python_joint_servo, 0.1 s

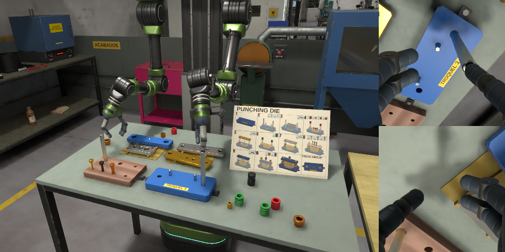R joints 2 -8 117 -24 -76 -144, 454 -278 972, 0 0 -100, -77 64 0, 38, tips 0 -28 145, 12 27 147, -12 27 147. L joints -6 19 100 -18 -82 -156, 625 202 1069, 3 1 -100, 93 38 3, 49, tips 0 33 145, 12 -33 147, -12 -32 146. Torso joints 754. Base. Camera 1504 453 1540, -87 -29 -40, -31 95 -2
right.servo_j([0.037, -0.146, 2.049, -0.415, -1.334, -2.505])
right.gripper.move(0.038)
right.move_thumb(0.000, -0.028, 0.145)
right.move_index(0.012, 0.027, 0.147)
right.move_middle(-0.012, 0.027, 0.147)
left.servo_j([-0.098, 0.333, 1.753, -0.316, -1.425, -2.716])
left.gripper.move(0.049)
left.move_thumb(0.000, 0.033, 0.145)
left.move_index(0.012, -0.033, 0.147)
left.move_middle(-0.012, -0.032, 0.146)
torso.move(0.754)
base.move(0.000, 0.000, 0.000)

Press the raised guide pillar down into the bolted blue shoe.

right.servo_j([0.035, -0.141, 2.047, -0.416, -1.338, -2.505])
left.servo_j([-0.093, 0.335, 1.722, -0.303, -1.425, -2.715])
left.move_thumb(0.000, 0.034, 0.146)
torso.move(0.753)
